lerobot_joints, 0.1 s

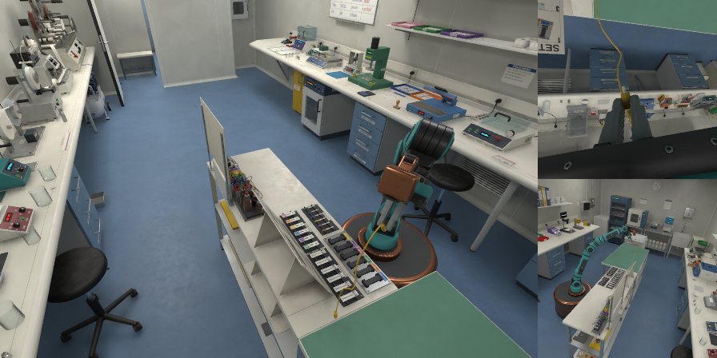R joints -43 15 48 -11 78 15, 674 519 490, 58 30 -76, -46 89 0, 10. Camera 1104 882 981, -28 -76 -59, -94 35 -1
{"j1.pos": -43.1, "j2.pos": 14.6, "j3.pos": 47.7, "j4.pos": -10.6, "j5.pos": 78.2, "j6.pos": 14.5, "grip.pos": 9}

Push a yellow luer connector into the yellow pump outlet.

{"j1.pos": -45.0, "j2.pos": 16.1, "j3.pos": 42.3, "j4.pos": -16.0, "j5.pos": 79.1, "j6.pos": 19.1, "grip.pos": 0}
